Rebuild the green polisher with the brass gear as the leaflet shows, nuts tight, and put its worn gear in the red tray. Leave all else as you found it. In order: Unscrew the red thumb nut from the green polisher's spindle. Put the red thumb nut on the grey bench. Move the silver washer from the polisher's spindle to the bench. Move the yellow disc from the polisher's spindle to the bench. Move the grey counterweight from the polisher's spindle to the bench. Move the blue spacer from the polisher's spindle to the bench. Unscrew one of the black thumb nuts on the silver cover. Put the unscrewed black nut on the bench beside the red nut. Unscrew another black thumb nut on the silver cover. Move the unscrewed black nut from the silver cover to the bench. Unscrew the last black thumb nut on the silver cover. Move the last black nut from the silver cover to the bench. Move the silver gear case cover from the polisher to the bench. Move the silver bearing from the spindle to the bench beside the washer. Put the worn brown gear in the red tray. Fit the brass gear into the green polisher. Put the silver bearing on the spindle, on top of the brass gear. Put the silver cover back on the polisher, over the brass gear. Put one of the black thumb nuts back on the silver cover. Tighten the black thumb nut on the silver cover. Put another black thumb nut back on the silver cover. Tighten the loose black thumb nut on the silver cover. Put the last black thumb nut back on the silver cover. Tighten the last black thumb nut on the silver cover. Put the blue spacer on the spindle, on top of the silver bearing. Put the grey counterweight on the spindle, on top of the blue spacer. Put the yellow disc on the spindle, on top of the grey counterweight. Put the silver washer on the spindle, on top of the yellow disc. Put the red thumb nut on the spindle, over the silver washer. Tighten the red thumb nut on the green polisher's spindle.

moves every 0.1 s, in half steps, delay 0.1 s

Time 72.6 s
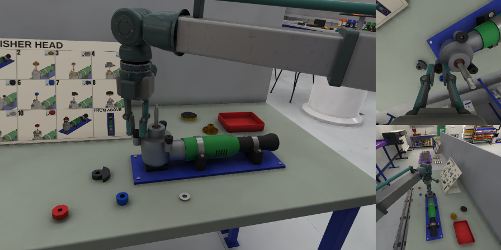C526 R473571392500600500600500491017e496514383

R500498500500348500500
R500498500500348500500
R500498500500348500500
R500498500500348500500
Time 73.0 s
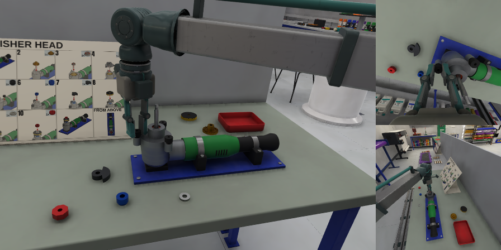C526 R473571392500600500574500568017e496514383

R500500500500348500500
R500498500500348500500
R500498500500348500500
R500498500500348500500
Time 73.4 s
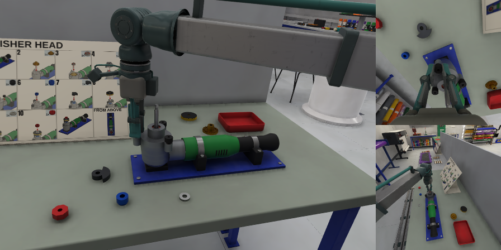C526 R473571392500600500500500600017e496514383

R500500500500354500500
R500500500500388500500
R500500500500430500510
R500500500500468500506
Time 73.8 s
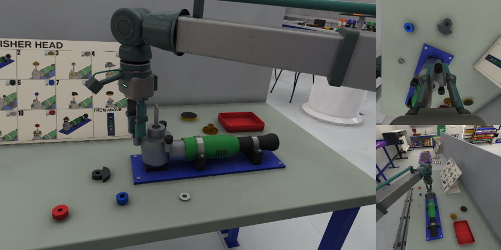C526 R473571392500600500429500571017e496514383

hold
hold
hold
hold
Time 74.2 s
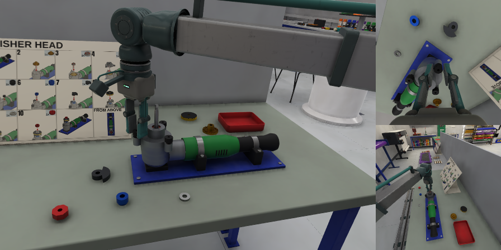C526 R473570392500600500420500560023e496514383

R500492500500546500500
R500484500500594500500
R500478500500634500500
R500476500499650501500
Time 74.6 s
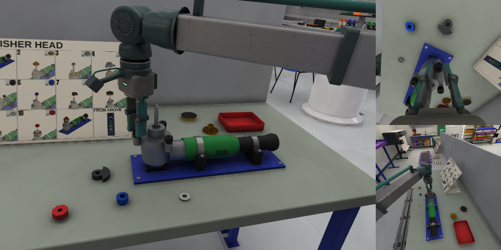C526 R473569392500600500440500580023e496513382

R500478500499656501500
R500482500500658500500
R500488500500656500500
R500492500500654500500
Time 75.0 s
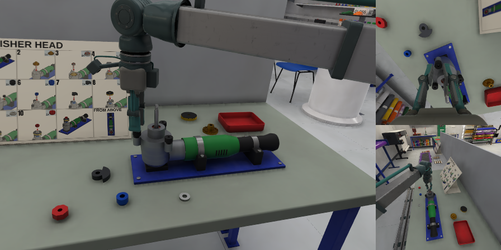C526 R473566392500600500530500595023e496510383

R500496500500654500500
R500498500500654500500
R500500500500654500500
R500500500500654500500
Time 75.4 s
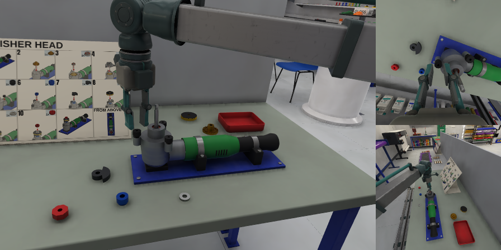C526 R473565392500600500586500551023e496509382

R500500500499654501500
R500500500499654501500
R500500500499654501500
R500502500500654500500
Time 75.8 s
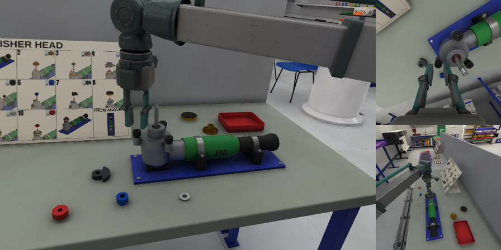C526 R473565392500600500595500469023e496509383

R500516500500658500500
R500530500500654500500
R500534500500622500500
R500528500500582500492
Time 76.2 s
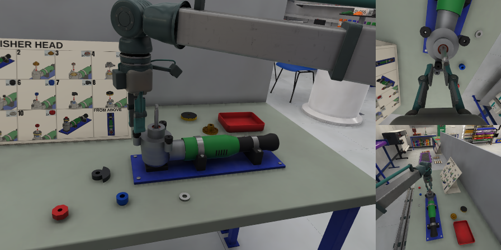C526 R473568392500600500540500408023e496511383

R500516500500544500500
hold
hold
R500500500500494500500
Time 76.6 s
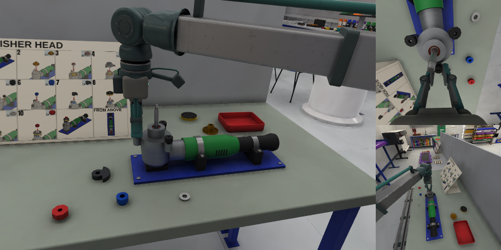C526 R473570392500600500514500401018e496514383

R500500500500452500500
R500500500500404500496
R500500500500368500500
R500500500500352500500
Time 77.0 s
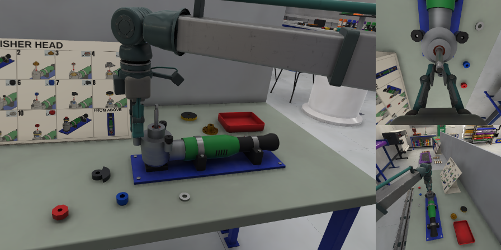C526 R473570392500600500542500409018e496514383

R500500500500346500500
R500500500500344500500
R500500500500342500500
R500500500500342500500
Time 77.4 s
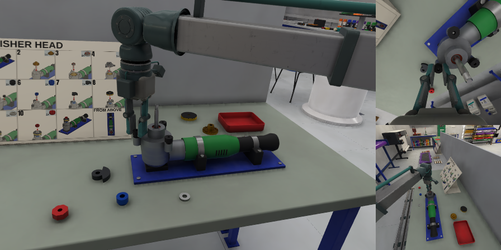C526 R473570392500600500595500470018e496514383

R500500500500342500500
R500500500500342500500
R500500500500342500500
R500500500500342500500
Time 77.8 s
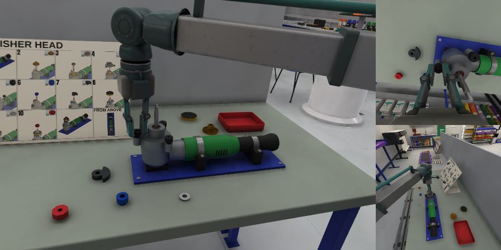C526 R473570392500600500578500562018e496514383

R500500500501342501500
R500500500501344501500
R500500500501344501500
R500500500501342499500
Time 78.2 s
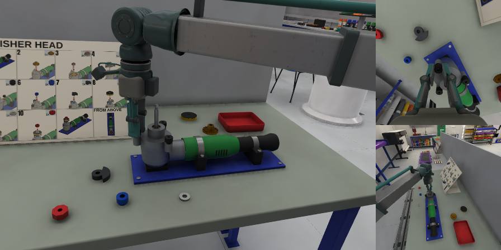C526 R473570392500600500515500599018e496514383

R500500500501342499500
R500500500501350499500
R500500500500386500500
R500500500500428500510
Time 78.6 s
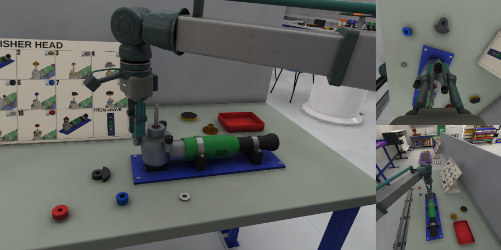C526 R473570392500600500431500572018e496514383

R500500500500466500505
hold
hold
hold
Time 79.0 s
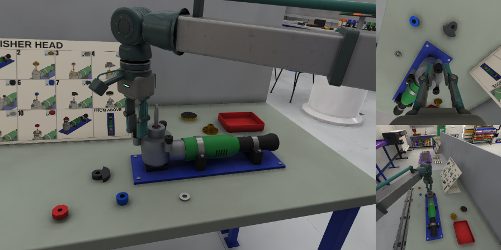C526 R473570392500600500421500561023e496514383

hold
R500494500500548500500
R500486500500594500500
R500478500500634500500
R500476500500648500500
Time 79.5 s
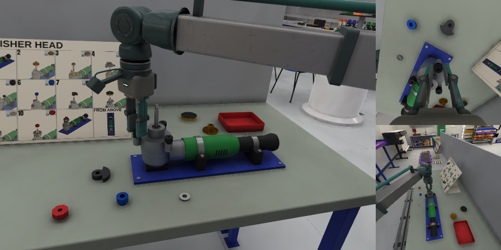C526 R473570392500600500434500575023e496513383

R500478500500654500500
R500482500500654500500
R500488500500656500500
R500492500500656500500
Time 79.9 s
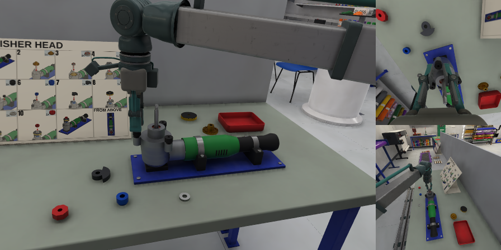C526 R473566392500600500520500598023e496510383

R500496500500656500500
R500498500500656500500
R500500500500656500500
R500500500500656500500
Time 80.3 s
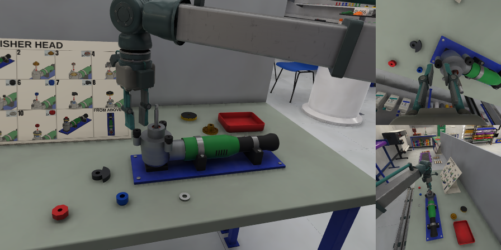C526 R473565392500600500581500558023e496509383

R500500500500656500500
R500500500500656500500
R500500500500656500500
R500502500500658500500
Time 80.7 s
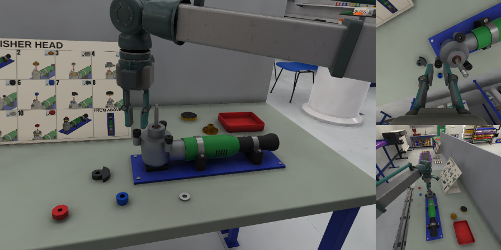C526 R473565392500600500594500467023e496509383

R500516500500660500500
R500530500500654500500
R500534500500622500500
R500528500501582501492
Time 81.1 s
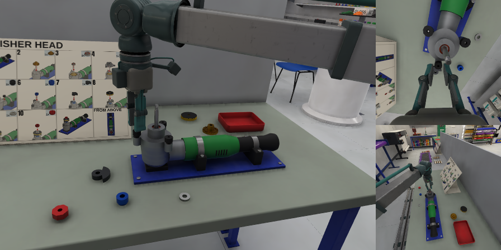C526 R473567392500600500546500411023e496511383

R500516500501544501500
hold
hold
hold
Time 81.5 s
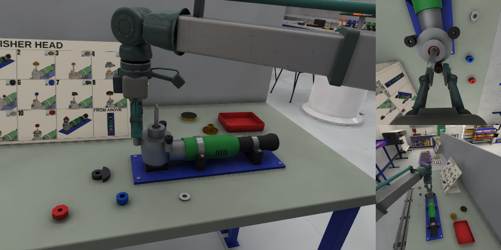C526 R473570392500600500511500401018e496514382

hold
R500500500500492500496
R500500500500452500500
R500500500500406500500
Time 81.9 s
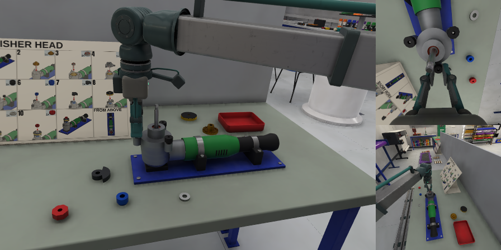C526 R473570392500600500511500401018e496514382

R500500500500368500500
R500500500500350500500
R500500500500344500500
R500500500500342500500
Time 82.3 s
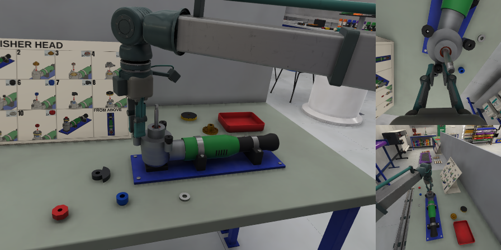C526 R473570392500600500565500424018e496514383

R500500500500342500500
R500500500500342500500
R500500500500342500500
R500500500500340500500
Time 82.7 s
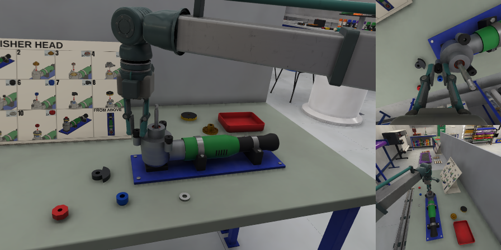C526 R473570392500600500600500499018e496514383

R500500500500340500500
R500500500501340501500
R500500500501342501500
R500500500501342501500
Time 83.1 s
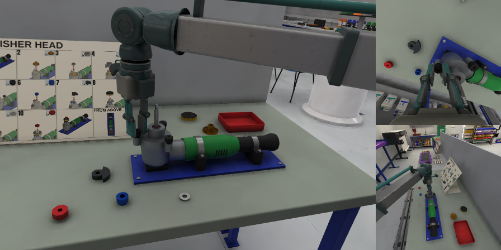C526 R473570392500600500556501583018e496514383

R500500500501342499500
R500500500501342499500
R500500500501342499500
R500500500501348501500
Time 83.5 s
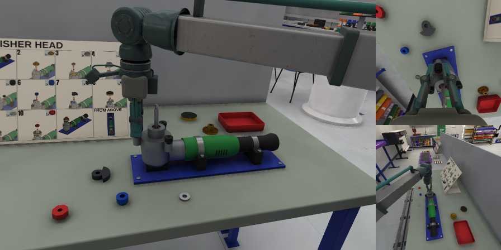C526 R473570392500600500484500599018e496514383

R500500500500384500500
R500500500500428500510
R500500500500466500505
hold
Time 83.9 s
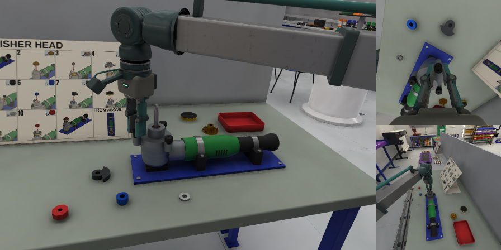C526 R473570392500600500425500566018e496514383

hold
hold
hold
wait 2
R500492500500548500500
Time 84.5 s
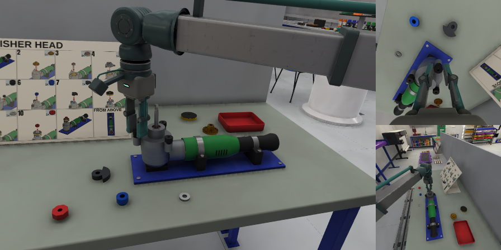C526 R473570392500600500421500561023e496514383

R500486500500594500500
R500478500500632500500
R500476500500648500500
R500478500500652500500
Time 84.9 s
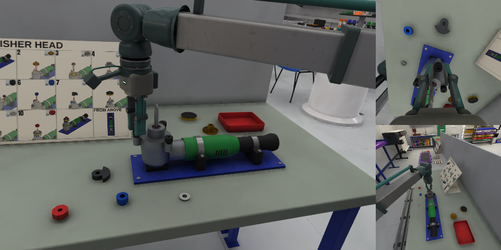C526 R473568392500600500450500586023e496512383

R500482500500654500500
R500488500500656500500
R500492500500656500500
R500496500500658500500
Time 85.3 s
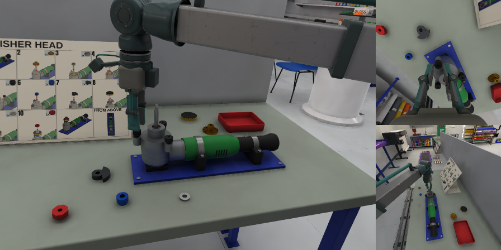C526 R473565392500600500530500595023e496509383

R500498500500658500500
R500500500500658500500
R500500500500658500500
R500500500500658500500
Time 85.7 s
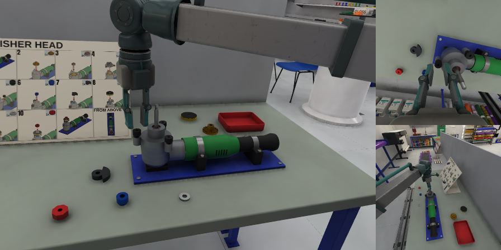C526 R473565392500600500592500539023e496509383

R500500500500658500500
R500500500500658500500
R500504500500658500500
R500516500500660500500
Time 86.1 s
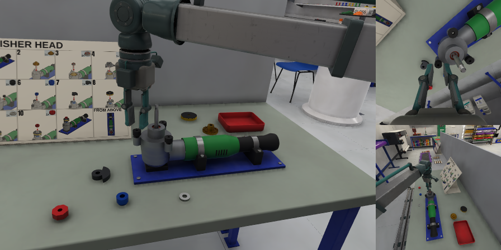C526 R473565392500600500589500455023e496509383

R500530500500656500500
R500534500501624501500
R500528500501584501492
R500516500501544501500
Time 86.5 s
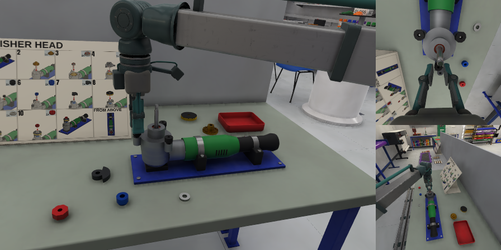C526 R473568392500600500527500404023e496512383

hold
hold
hold
R500500500500500500500
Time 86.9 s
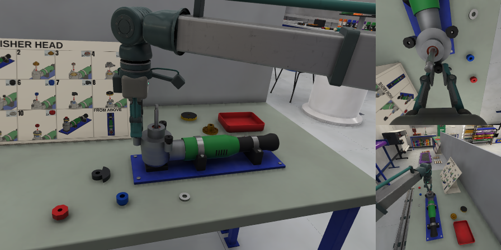C526 R473570392500600500508500400018e496514382

R500500500500492500496
R500500500500452500500
R500500500500404500500
R500500500500366500500
